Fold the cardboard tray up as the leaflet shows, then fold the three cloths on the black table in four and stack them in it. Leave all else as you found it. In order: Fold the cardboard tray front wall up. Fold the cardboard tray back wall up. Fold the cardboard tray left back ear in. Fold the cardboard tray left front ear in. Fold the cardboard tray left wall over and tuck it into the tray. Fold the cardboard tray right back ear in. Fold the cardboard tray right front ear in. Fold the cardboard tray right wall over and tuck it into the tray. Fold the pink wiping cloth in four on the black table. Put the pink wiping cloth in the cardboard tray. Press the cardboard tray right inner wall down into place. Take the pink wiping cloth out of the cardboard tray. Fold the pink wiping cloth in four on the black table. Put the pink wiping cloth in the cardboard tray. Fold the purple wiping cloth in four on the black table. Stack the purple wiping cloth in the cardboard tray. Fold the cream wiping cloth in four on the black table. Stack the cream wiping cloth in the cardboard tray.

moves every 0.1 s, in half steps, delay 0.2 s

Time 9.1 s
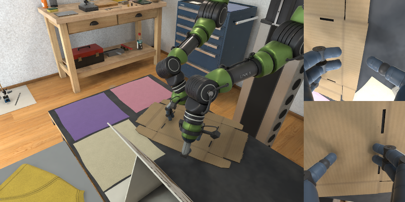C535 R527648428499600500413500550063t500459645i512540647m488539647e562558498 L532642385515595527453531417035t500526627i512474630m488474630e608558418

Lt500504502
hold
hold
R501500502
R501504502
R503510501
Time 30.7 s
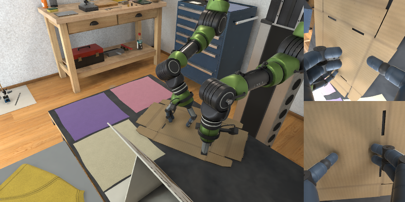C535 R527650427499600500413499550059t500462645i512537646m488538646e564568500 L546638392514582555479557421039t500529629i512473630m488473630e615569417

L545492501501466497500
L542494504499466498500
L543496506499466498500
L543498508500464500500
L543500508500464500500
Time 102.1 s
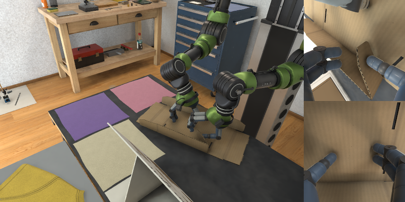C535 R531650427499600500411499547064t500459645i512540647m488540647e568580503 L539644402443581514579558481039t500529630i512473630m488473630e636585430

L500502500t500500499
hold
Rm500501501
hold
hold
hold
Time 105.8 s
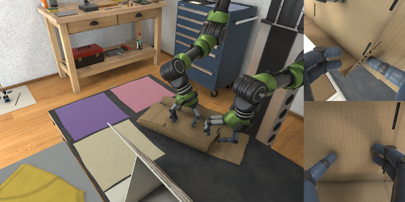C535 R531650427500600500411500547064t500459646i512540647m488540647e568580503 L554643396442581512579559484039t500529630i512473630m488473630e646586435

L556468544500468500500
L553470553500470500500
L551474558500470500500
L549480561500470500500
Rm500502501 L551488567500468500500
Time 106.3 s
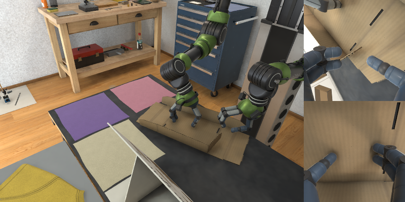C535 R531650427499600500411500547064t500459646i512540647m488540647e568580503 L567637403442581498581558502039t500529630i512473630m488473630e660584442

L550494569502466499500
L544502565502466499500
L537512555502468499500
L525538540500470500500
R504528505 L518558526501474502500
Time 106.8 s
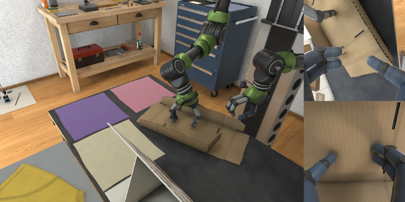C535 R531650427499600500411500547064t500459646i512540647m488540647e568580503 L578635417444581484578558522039t500529630i512473630m488473630e678579442

L509552514
L504530505
L500510500502498499500
Rt500497500 L497502499
hold
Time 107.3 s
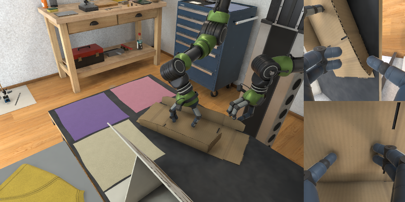C535 R531650427499600500411500547064t500459646i512540647m488540647e567580503 L581643421446581476574559532039t500529630i512473630m488473630e683577437

L496500499500502500500
L491504493500514500500
L484506485500526500500
L479506478500536500500
L479504476500540500500
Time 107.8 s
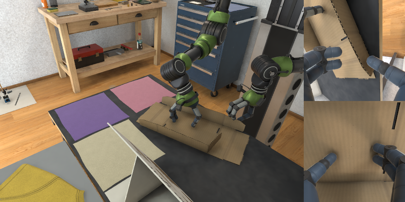C535 R531650427499600500412499547064t500459645i512540647m488540646e568580503 L581643421445581479575559530039t500529630i512473630m488473630e683577438

L475502477500540500500
L472502476499540498500
L467500478499538498500t500501500
Rt500497501 L461500480500538500500
L459500485500538500500
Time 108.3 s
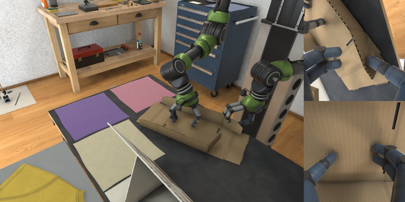C535 R531650427499600500412499547064t500459645i512540647m488540646e568580503 L576644416442581496581558507039t500529629i512473630m488473630e676579443

L456502490500540500500
Rm500501502 L454502497500540500500
L452502502500540500500
L455500510500540500500t500499500
Rm500501501 L455500516500540500500
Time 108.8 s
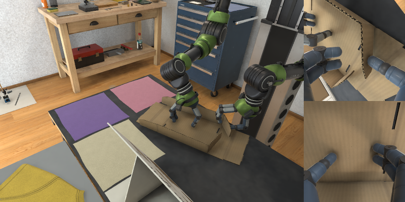C535 R531650427499600500412499547064t500459645i512540647m488540647e568580503 L567644415443581513579559483040t500530630i512473630m488473630e666583442

L459502521500538500500
L462500524500538500500
L468502529500540500500
L473500531500540500500
L479500531500540500500
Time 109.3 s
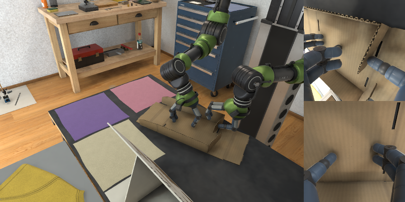C535 R531650427499600500412499547064t500459645i512540647m488540647e567580503 L558644419449581529571559461039t500529630i512473630m488473630e656585438

L485500529500540500500
L490500525500540500500
L495502521500540500500
L500502517500538500500
L500502513500536500500
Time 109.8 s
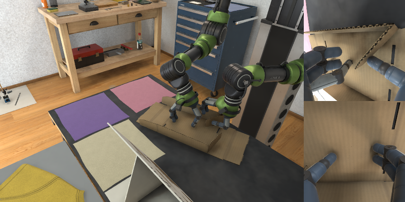C535 R531650427499600500412500547064t500459646i512540647m488540647e568580503 L555644425460581543556558441039t500529630i512473630m488473630e651586435

L501500508500526500500
Ri500501500
Rm500502501
hold
hold
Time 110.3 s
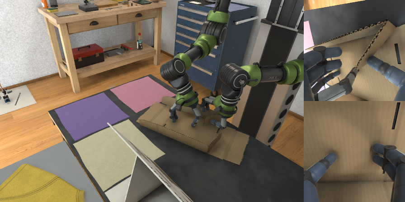C535 R531650427499600500411500547064t500459645i512540646m488540646e568580503 L556644428469581550543558431039t500529630i512473630m488473630e648586435

hold
Ri500500501
hold
hold
Rm500502502
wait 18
Rt500498501i500501501
hold
hold
Rt500498500
hold
hold
hold
L502502493
L506502487
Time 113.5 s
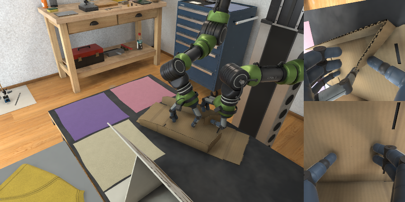C535 R531650427499600500412499547064t500459645i512540647m488540647e567580503 L556644428469581550543558431039t500529630i512473630m488473630e648586435

L513502476502494499500
L518500468502488499500
L528500465500484500500
L534500465500482500500
Rt500498501i500500501 L539500471500482500500
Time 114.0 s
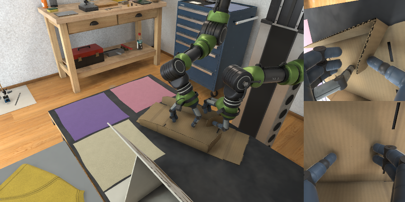C535 R531650427499600500412499547064t500459645i512540647m488540647e568580503 L557644425468581549545559433039t500529630i512473630m488473630e649586435

L542500474500482500500
L538500476499484498500
L531500474499486498500
L519500481
hold
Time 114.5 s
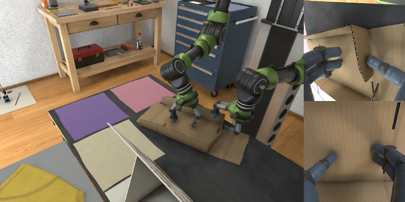C535 R531650427499600500412499547064t500459646i512540647m488540647e567580503 L566644418462581545553559439039t500529630i512473630m488473630e656585439

L499502498500498500500
L497502499
hold
R505526507t500499500i500499500m500501501 L499500498
R505518507t500500501m500500501 L509500488500496500500
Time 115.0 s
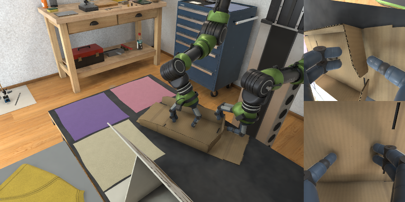C535 R531650427499600500412499547064t500459646i512540647m488540647e567580503 L568644416460581543556559441039t500529630i512473630m488473630e657585440

R505508507t500499500 L517500477500490500500
R502506506501502497500t500509499i500494499m500494499 L526500465500486500500
R500506506501504497500t500518496i500487498m500486498 L529500462498484501500
R496506506499506498500t500529492i500478496m500478496 L532500459498484501500
R491506505499506498500t500528491i500477495m500476495 L535500456498482501500
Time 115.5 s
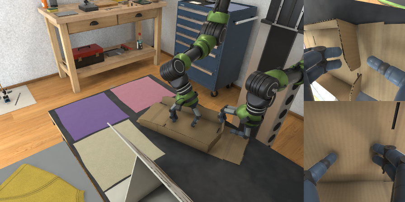C535 R531650427500600500412500547059t500462645i512538646m488539646e568581503 L571644411458581541559559445039t500529630i512473630m488473630e658584442

R486504503499506498500t500489503i500506502m500506502 L534500454500482500500
R484500502499506498500t500482506i500512504m500511503 L534502454499484498500
R482500502t500480506i500516504m500516504 L529504458499484498500
R485504505500504500500t500494502 L526504461499484498500
R485508505t500498501i500509502m500508502 L521506469500486500500
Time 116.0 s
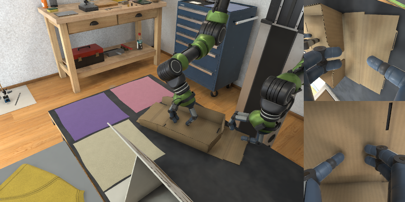C535 R529650428501600500414501551040t500470644i512527645m488527645e567580503 L578644401453581535565559452039t500529630i512473630m488473630e659584446

R487510507t500501500i500507502m500505501 L517510475500490500500
R487514507i500503501m500502501 L512522481
R490516508t500505499i500497500m500497500 L509530484
R490516508t500509498i500494499m500494499 L506526492497498499500
Rt500512498i500494499m500494499
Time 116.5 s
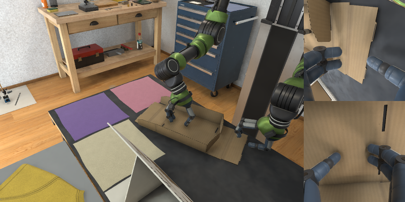C535 R526650428501600500414501552047t500466645i512530646m488530646e565580502 L582646395450581531569559458039t500529630i512473630m488473630e657584447

Rt500509499i500496500m500496500
Rt500503500i500500501m500500501 L498500501500500500500
Rt500499501i500502502m500502502 L500500500
R503514501t500498501i500503501m500503501
Rt500497501i500504501m500504501
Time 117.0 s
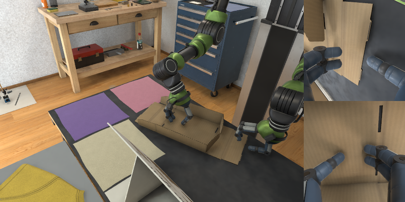C535 R525651429501600500415501552034t500474644i512525645m488525645e564579502 L582649394450581530569558458039t500529630i512473630m488473630e656584447

R503518501t500496501i500505501m500505501
R501520502i500505502
R501522502
R501524502t500495502
Rm500505502
hold
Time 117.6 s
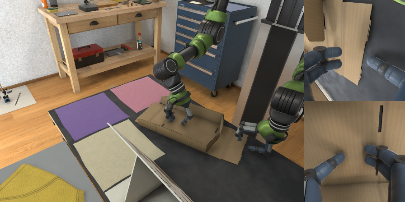C535 R525651429501600500415501552034t500474644i512525645m488525645e564579502 L583649394450581531569559458039t500529630i512473630m488473630e656584447

hold
hold
Rt500494502
Ri500505502
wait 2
L497502499
L496504499
L494506500
L494506500
L494506500
L494506500
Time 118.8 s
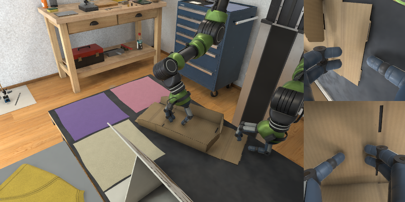C535 R525651429501600500415501552034t500474644i512525645m488525645e564579502 L582649394450581531569559458039t500529630i512473630m488473630e656584447

L494506500
L493506498
L493508498
L494508500
L494508500t500501500
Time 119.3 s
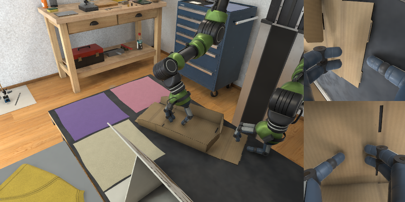C535 R525651429501600500415501552034t500474644i512525645m488525645e564579502 L581650394450581530569559458039t500529630i512473630m488473630e656584446

L500500500
hold
Lt500503501
Lt500502501
hold
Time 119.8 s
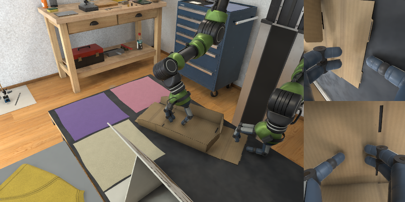C535 R525651429501600500415501552034t500474644i512525645m488525645e564579502 L581651394450581530569558458039t500528629i512473630m488473630e656584446

Lt500502501
L496502499500498500500
L490502501t500502501
L486502503
L484504503
L485504505
L487502505
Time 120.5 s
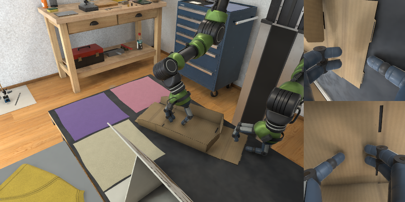C535 R525651429501600500415501552034t500474644i512525645m488525645e564579502 L580650395450581530570558458040t500529629i512473630m488473630e656584446

L489502506
L491500503
L494498502t500501501
L494496502
L496494501
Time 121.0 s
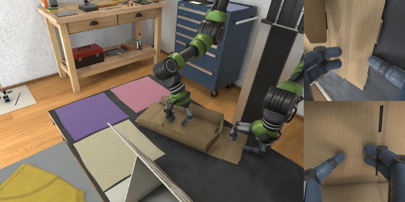C535 R525651429501600500415501552034t500474644i512525645m488525645e564579502 L578650396450581530570558458041t500530630i512473630m488473630e656584445

L496492501t500498500
L496490499
L496488499t500497499
L496484499t500496499
L494482502
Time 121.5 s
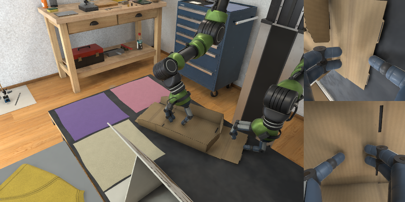C535 R525651429501600500415501552034t500474644i512525645m488525645e564579502 L578649396450581530570558458042t500532631i512473630m488473630e656584445

L494482502t500496499
L492484503t500496499
L492484503t500495499
L491486503
L491488503
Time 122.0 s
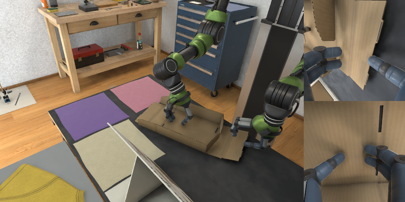C535 R525651429501600500415501552034t500474644i512525645m488525645e564579502 L578645396450581530570558458041t500531630i512473630m488473630e656584445

L491492503t500495498
L492494503
hold
hold
hold
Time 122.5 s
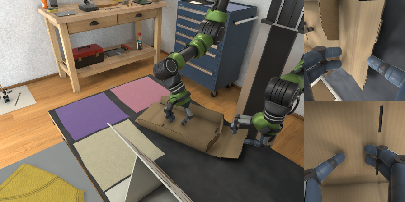C535 R525651429501600500415501552034t500474644i512525645m488526645e564579502 L577642396450581530570558458039t500529629i512473630m488473630e656584445

L492494503505500507500
L489486504507500513500t500496500
L487478505510500516500
L483474506510500516500
L482472509510500516500t500497500
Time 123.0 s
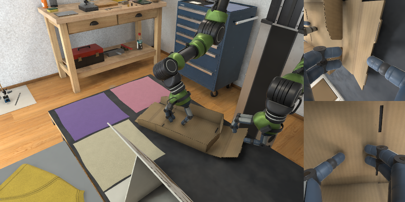C535 R525651429501600500415501552034t500475644i512525645m488526645e564579502 L577641397447579531568562460039t500529629i512473630m488473630e656584445

L478470510510500516500
L480472509t500502500
L480472509
L479474512t500503500
L477476512
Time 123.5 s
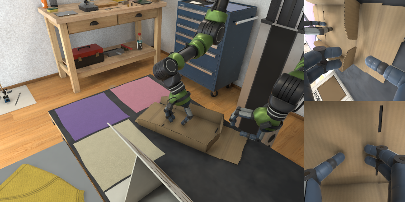C535 R525651429501600500415501552034t500474644i512525645m488525645e564579502 L573634399440571536561570464037t500527629i512473630m488473630e656584446

L475478513
L474480511
L482488509
L491494503
hold
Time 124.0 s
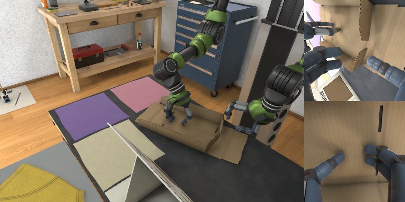C535 R525651429501600500415501552034t500474644i512525645m488525645e564579502 L568629402439571536561570464039t500529629i512473630m488473630e656584444

hold
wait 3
L497502497
hold
hold
L497502497
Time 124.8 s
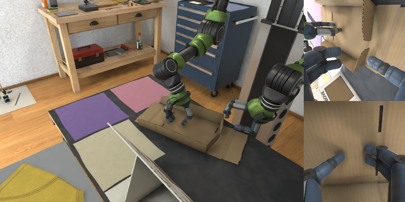C535 R525651429501600500415501552034t500474644i512525645m488525645e564579502 L568629402439571536561571464039t500529629i512473630m488473630e656584444

hold
L497502499
hold
L497504510499500496500
R503522501 L495510527494500489500
R503518501 L493516545490502483500
R503516501 L492522554486502479500
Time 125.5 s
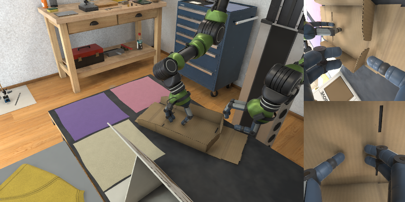C535 R525651429501600500415501552034t500474644i512525645m488525645e564579502 L568629402440572536562570464039t500529629i512473630m488473630e656585444

R501514504 L492526556485502476500
R501512504 L492532556484502474500
R501508504 L494536553484504474500
R503506503 L494542549484504474500
R503504503 L496544542485504476500
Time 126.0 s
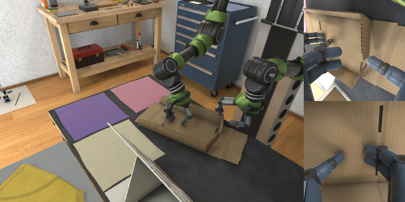C535 R525651429501600500415501552034t500474644i512525645m488525645e564579502 L566635413454584528572554456039t500529629i512473630m488473630e658584440

R503502503 L499548534489502481500
R503500503 L503552527493502486500
R503498503 L507554519
L507546513
hold
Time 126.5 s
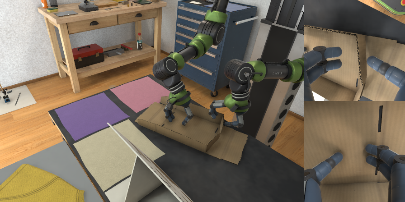C535 R525650429501600500414501552041t500470645i512528646m488528646e565580502 L566645421468592521578538450039t500529629i512473630m488473630e655585436

Rt500499500i500502500m500502500
Ri500502500
Rm500501500
hold
Ri500502501
hold
L503500503
hold
L503498503
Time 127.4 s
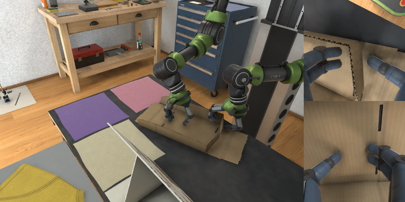C535 R525650429501600500414501552046t500468646i512531647m488531646e565580503 L567650422469593521578538450039t500529629i512473630m488473630e655585435

hold
hold
hold
L504500505
L505500509
L508500512
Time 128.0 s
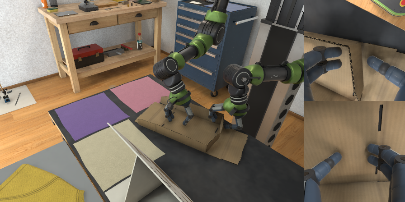C535 R525650429501600500414501552046t500468646i512531647m488531646e565580503 L567650422469593521578538450039t500529629i512473630m488473630e655585436

Ri500502500 L508500512
L509500514
L509500514
L511500513
L511500513
